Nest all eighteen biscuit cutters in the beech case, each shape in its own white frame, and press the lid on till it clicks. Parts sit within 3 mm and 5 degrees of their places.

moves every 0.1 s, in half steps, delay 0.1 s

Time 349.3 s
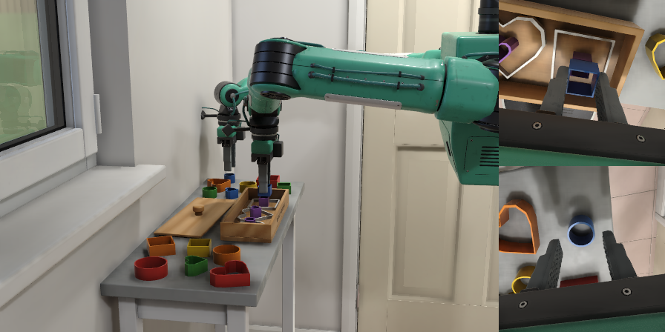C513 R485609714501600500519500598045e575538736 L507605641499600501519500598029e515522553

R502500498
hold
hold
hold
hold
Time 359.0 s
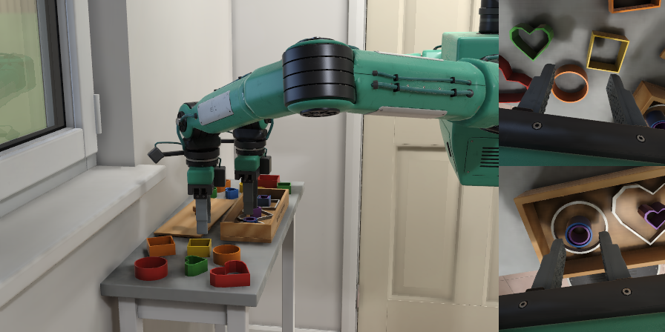C513 R501602599500600500520500598037e540535682 L475602561499600501503499600057e525519489

R529490601500496500500 L488538525e480516538
R532498607500496500500 L497528510e490516517
R532498607500494500513 L504516502
R532498607500494498500
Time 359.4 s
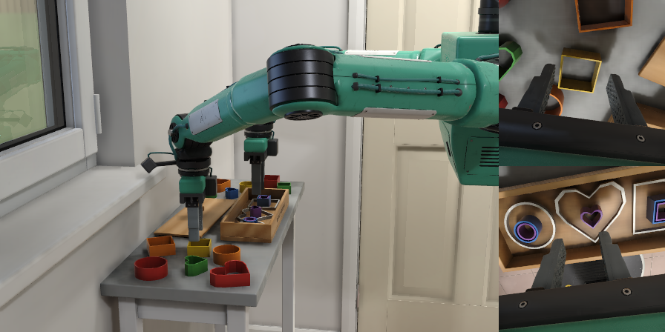C513 R506598618500600500517500599037e547532701 L471609568499600500503500600057e521522496

R530498607500494498500
R530500607500494500500
R531500605500494500500
R531500605502494498500 L502498500
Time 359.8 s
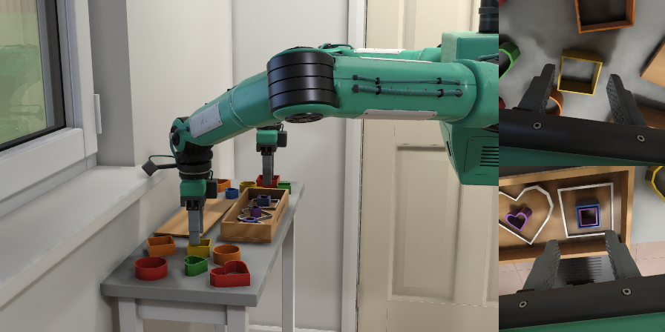C513 R512598642500600500512500599050e560532721 L471610568499600501503499600057e521523496

R530498607502494498500
R530498607500494500500e575494561
R531504605500494500500
R531512601
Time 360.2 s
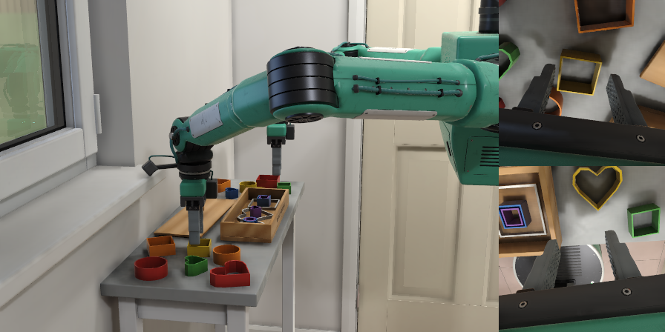C513 R519599666500600500507500600050e577532737 L471610568499600501503499600057e521523496

R525528583500496498500
R515546552
R508548525502498500500
R503536508
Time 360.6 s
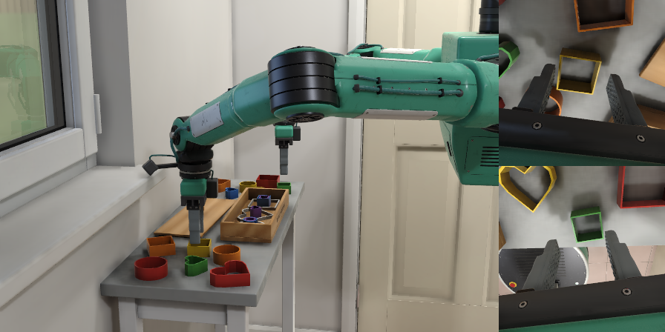C513 R524605683501600499504501600050e591534746 L471610568499600500503500600057e521523496

R502520500
hold
hold
hold
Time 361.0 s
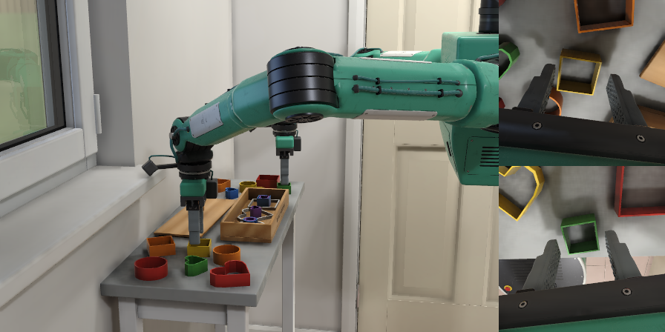C513 R524611685501600500504500600050e591537746 L471610568499600500503500600057e521523496

hold
hold
R500498498 L500498496
R500498496
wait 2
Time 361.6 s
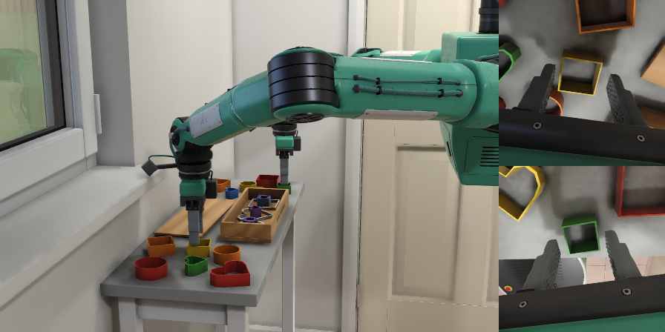C513 R524610684501600500504500600050e591537746 L471610568499600500503500600057e521523496

hold
R500504500
R500512502
R502518502
R502520500
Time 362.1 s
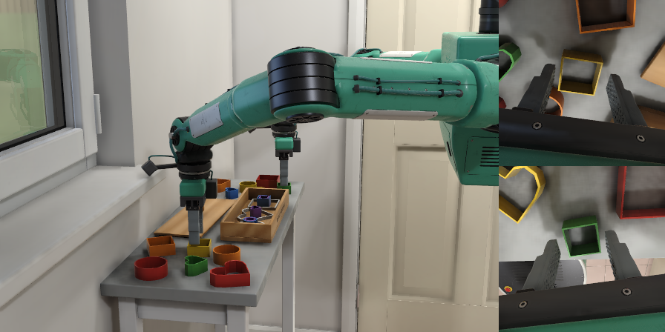C513 R523612684501600500504500600050e591537746 L471610568499600500503500600057e521523496

R502516498
R502508498500500500479
hold
hold
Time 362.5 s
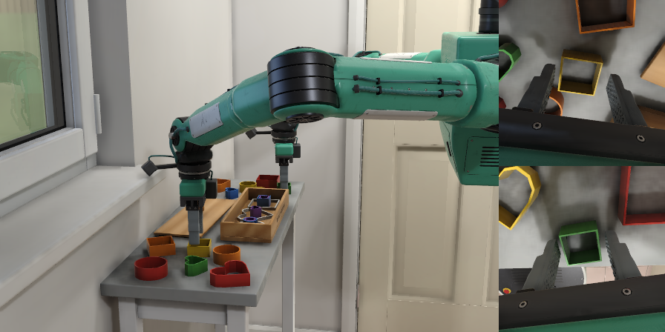C513 R524616684501600500504500600049e590539746 L471610568499600500503500600057e521523496

hold
R500496498
R502484498e498490500
R500466498500500500490e500480502
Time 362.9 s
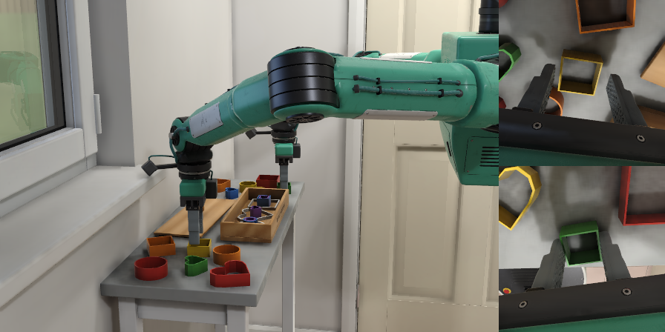C513 R524615684501600500504500600037e590539745 L471610568499600500503500600057e521523496

R497440488500502500500
R493426469500504500500
R481442440500506500500
R472468415500510500500
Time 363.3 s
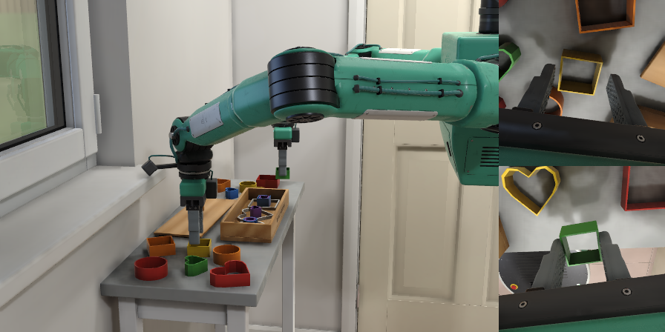C513 R522602680500600500506500600037e589534745 L471610568499600500503500600057e521523496

R467486403500510500500
R467496401500510500500e417500436
R467500401500510500500e422500435
R471502405500508502500e428504431
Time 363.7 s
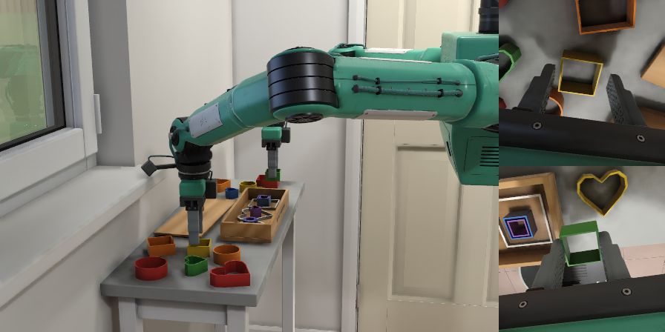C513 R514600659501600500514499599037e572533734 L471610568499600500503500600057e521523496

R475510421500506502500e443508441
R479516440498506500500 L502498500
R489518465498504500500
R499518488
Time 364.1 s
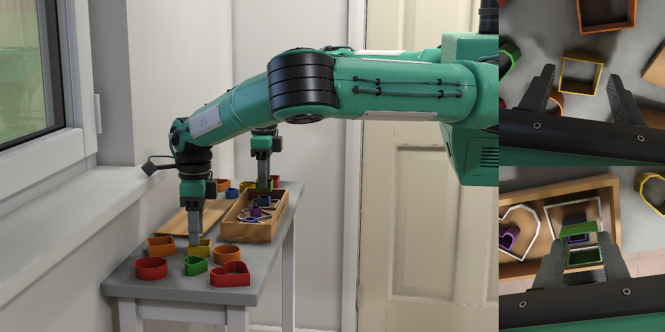C513 R509603643501600500519500598037e560534721 L471610568499600501503499600057e521523496

R502510498
R502502500
hold
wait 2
R502498502
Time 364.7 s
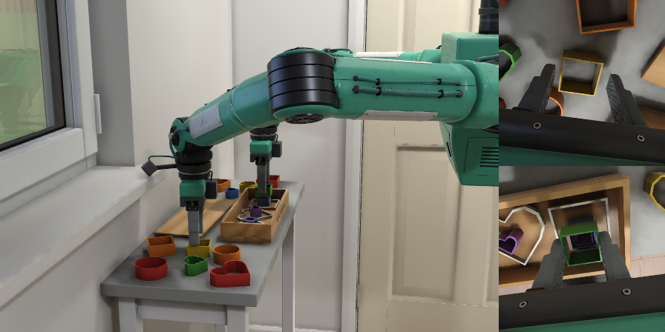C513 R509605642501600500519500598037e558535719 L471610568499600501503499600057e521523496

hold
R502498502
hold
hold
hold
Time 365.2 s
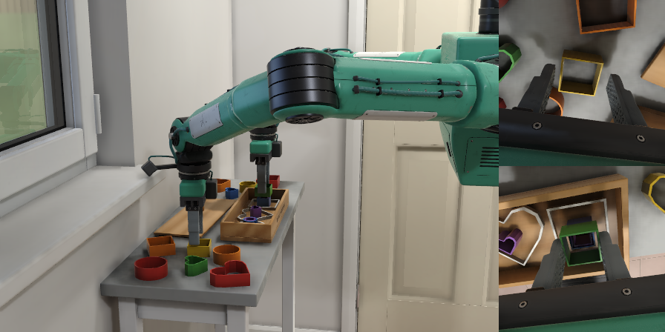C513 R509605642501600500519500598037e559535719 L471610568499600501503500600057e521523496

R504500500 L504498498
R504502498 L508500499500498500500
R502504498 L508504499
R502508500 L508506499
R502510500 L508506499
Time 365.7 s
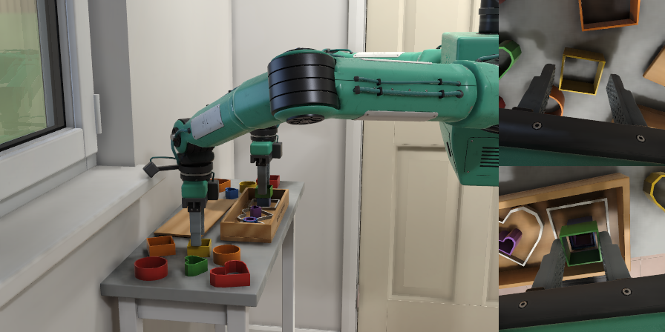C513 R509606642501600500519500598037e559536719 L472611567499600501502499600057e521523495

R502510500 L506506499
R502510500 L502506500
R502510500 L502506500
R502510498 L502506500
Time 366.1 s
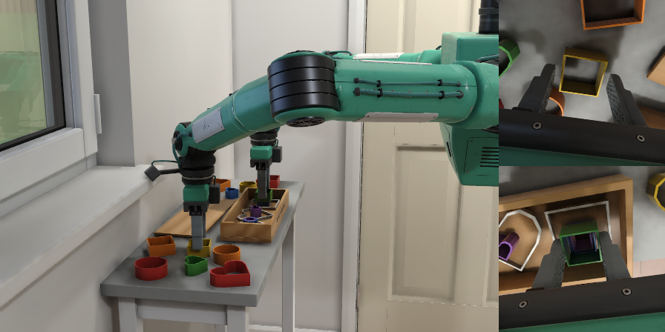C513 R509609642501600500519500598037e558537719 L472613567499600501502499600057e521524495

R502508498 L502506500
R502508500 L502506500
R502510502 L502506500
R502510502 L502506500
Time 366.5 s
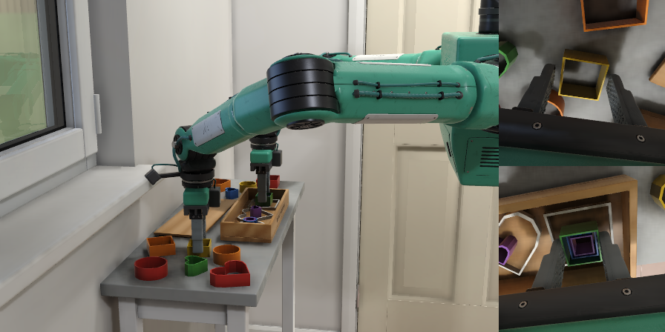C513 R509611642501600500519500598037e558538719 L473614567499600501502499600057e521525495

hold
hold
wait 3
L502498502
hold
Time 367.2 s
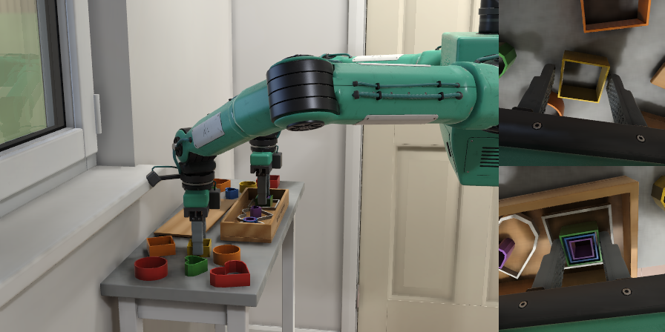C513 R509612642501600500519500598037e558539719 L473615567499600501502499600057e521526496

hold
hold
R502498500500500500510 L502498500500500500479
R502498500500500500506
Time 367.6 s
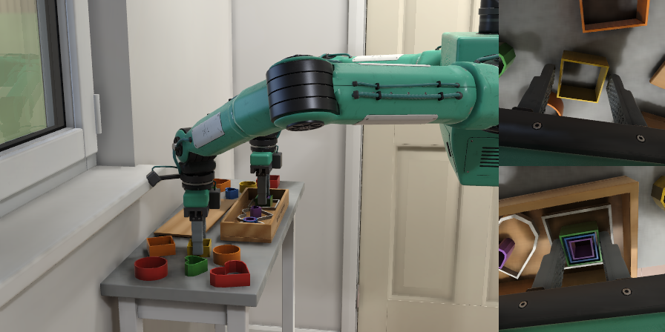C513 R509612642501600500519500598037e558539719 L473615567499600501502499600054e521526496

hold
hold
R502492500 L502488500
R502478500 L502474500
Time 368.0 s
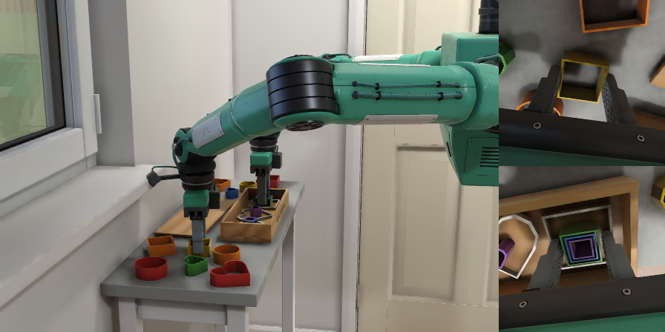C513 R509612642501600500519500598043e558539719 L473615567499600501502500600045e521526496

R498458504 L505452507e499476506
R489438511 L512428519498502500500e499464512
R471442529 L522430542498504500500e494468526
R447468551 L536456572500506500500e486478545
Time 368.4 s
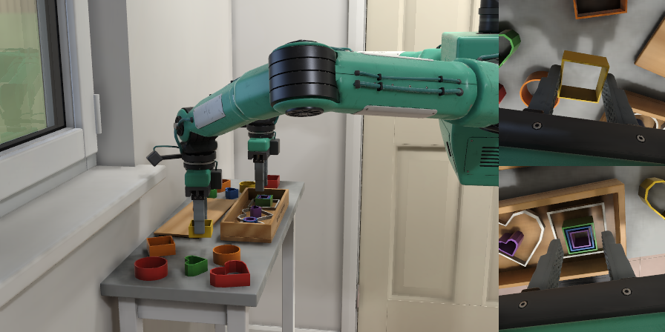C513 R506602644501600500519500598043e559535720 L474603570499600500503500600045e522520496

R432490566 L544480590500506500500
R427498570 L545494597500506500500
R427498570502502502509 L549498597500506500500
R428498568 L550498595500506500500e481500581
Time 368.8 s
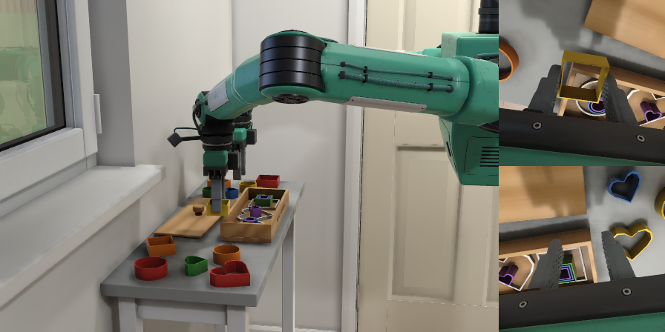C513 R491600658501600500519500598043e560533721 L483600590499600500508500600045e518517507

R430502566 L548498595500506500500e485498581
R432512564 L548500595500506500500e489500581
R445526553 L548500595502506498500e490508585
R467540531 L548498595502506500500e494508584
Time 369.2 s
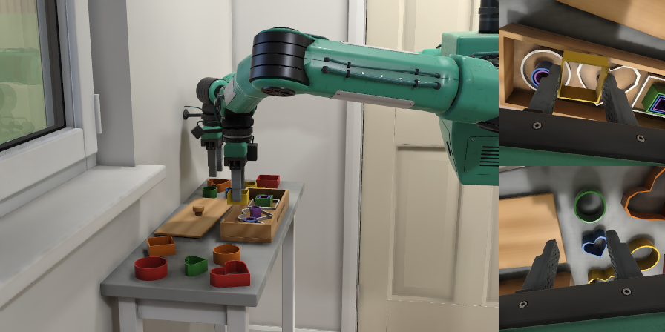C513 R476602673501600500520500598052e557535718 L493600612499600499513501599045e515516524

R485542513 L548498595500506500500e498510584
R498530504 L548500593500506500500e502512587
R500514500 L543504584502506500500e506510583
R502506496 L536512568e506518567
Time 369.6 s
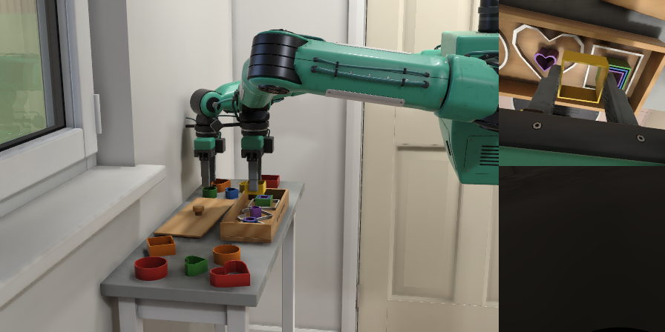C513 R472610676501600500519500598052e556539715 L503600633500600500517501599045e514518543

R502500496500500500500 L524516544500502500500e506518549
L512518519e502520524
L504514504e499518506
L502506498502500500500e500506502
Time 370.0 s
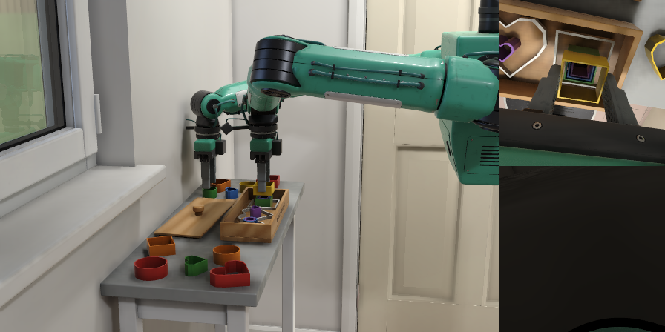C513 R472611676501600500519500598052e556539715 L507604641500600499518501598045e516520554

Le500504500
hold
hold
L500498498
hold
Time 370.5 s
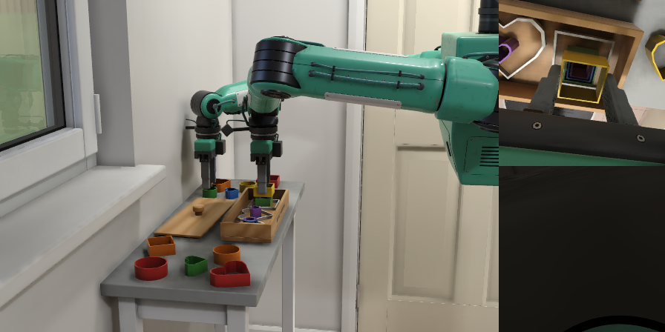C513 R473611676501600500519500598052e556539715 L507605641500600500519500598045e515521554

R502498496
hold
hold
hold
